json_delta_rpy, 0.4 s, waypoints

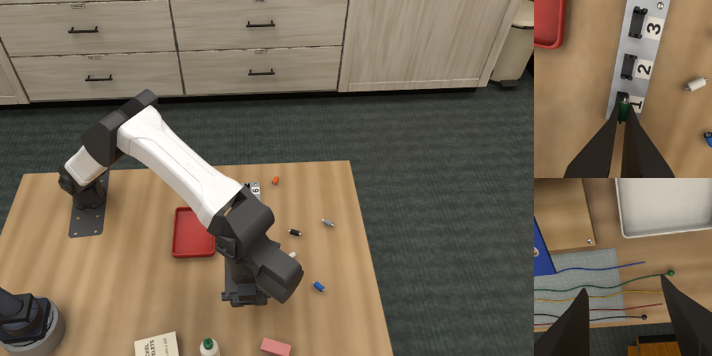R 397 -298 127, 3 -2 -100, -1 100 -2, 75. L 385 65 38, 5 17 -98, 100 -8 4, 10. Camera 360 -414 822, 8 66 -75, 99 -13 -1

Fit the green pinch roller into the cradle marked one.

{"right": {"position": {"x": 0.0, "y": 0.1, "z": 0.0}}, "left": {"position": {"x": -1.5, "y": -1.0, "z": -6.1}, "rotation": {"roll": 0.1, "pitch": 0.1, "yaw": 0.0}, "grip": 0.00}}
